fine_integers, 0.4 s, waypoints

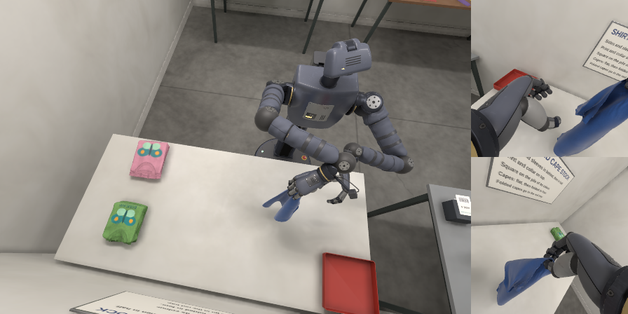R 585 -97 459, 7 -17 -98, 56 -81 18, 0, tips 15 44 122, 21 58 125, 4 58 125, -13 54 122, -27 56 110. L 527 53 362, 47 -68 -56, -84 -54 -5, 54, tips 15 -12 124, 21 -82 125, 4 -82 125, -13 -82 122, -28 -84 109. Base. Camera 843 -304 1298, -41 -7 -91, -17 99 1
58477,-9702,45863,28277,8708,245,0,1547,4375,12246,2116,5759,12511,353,5770,12457,-1265,5399,12193,-2728,5585,10962,52675,5262,36216,21474,-12164,11729,5439,1501,-1228,12440,2131,-8176,12527,366,-8159,12523,-1291,-8194,12169,-2785,-8413,10929,0,0,0

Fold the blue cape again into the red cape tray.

58268,-10679,45806,29021,6987,86,0,1662,5220,11944,2087,5068,12300,371,5628,12380,-1264,5370,12189,-2725,5530,10962,51831,1030,35947,21778,-10382,12505,5674,1482,-1098,12439,2131,-8297,12527,368,-8217,12525,-1290,-8318,12170,-2780,-8513,10930,15,0,-1
